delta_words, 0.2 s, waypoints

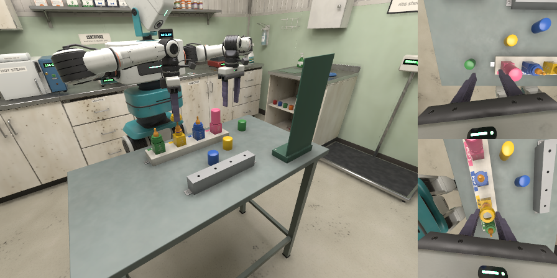R -148 311 759, -1 100 -1, 26 -1 -96, 46. L 97 311 919, -1 100 0, -74 -1 -67, 66. Base. Camera 485, -2 49 87, 100 3 0

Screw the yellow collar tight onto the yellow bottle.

R right 2 down 35 away 4 ccw 4 tipright 1 close 10 L right 37 down 28 away 21 ccw 8 B500500500
